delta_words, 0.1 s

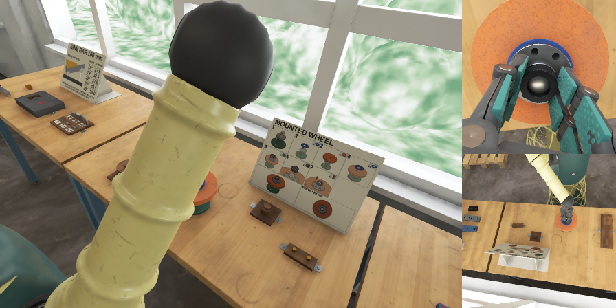R -103 616 660, -1 100 0, 47 1 -88, 37. Base. Camera 760, 3 61 79, 100 -5 0

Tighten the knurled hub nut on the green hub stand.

R right 2 near 1 cw 28 tipright 1 close 9 B500500500
